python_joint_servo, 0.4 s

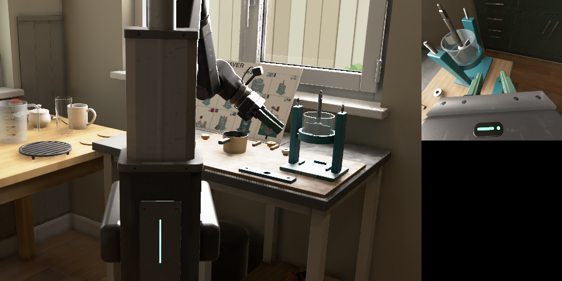R joints 33 25 133 -88 51 -27, 241 -326 161, -25 -77 -59, -95 31 0, 40. Torso joints 433. Base. Camera -1136 -4 505, 96 -9 -27, -9 -100 3
arm.servo_j([0.570, 0.439, 2.329, -1.536, 0.895, -0.473])
arm.gripper.move(0.040)
torso.move(0.433)
base.move(0.000, 0.000, 0.000)

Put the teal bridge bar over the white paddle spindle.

arm.servo_j([0.387, 0.651, 2.227, -1.182, 0.988, -0.316])
arm.gripper.move(0.058)
